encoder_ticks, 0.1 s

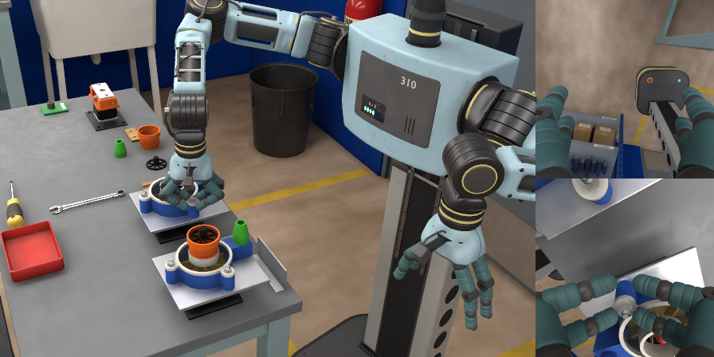R joints 107 46 -117 104 99 -74 91, 470 -193 941, 0 -1 -100, 80 -60 0, 12, tips 19 -14 109, 19 14 109, -19 15 109, -19 -14 109. L joints 128 83 -115 124 -79 98 -50, 372 334 1045, 0 0 -100, 0 -100 0, 112, tips 19 66 131, 19 -66 131, -19 -66 131, -19 66 131. Torso joints 705. Base. Camera 1029 686 1682, -55 -64 -54, -77 64 3
3270,2567,720,3232,3169,1207,3085,12,19,-14,109,19,14,109,-19,15,109,-19,-14,109,3508,2998,734,3457,1144,3165,1482,112,19,66,131,19,-66,131,-19,-66,131,-19,66,131,705,0,0,2048

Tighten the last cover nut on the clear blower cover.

3262,2581,733,3260,3158,1202,2706,13,19,-14,109,19,15,109,-19,14,109,-19,-14,109,3508,2997,734,3457,1144,3165,1482,112,19,66,131,19,-66,131,-19,-66,131,-19,66,131,705,0,0,2048
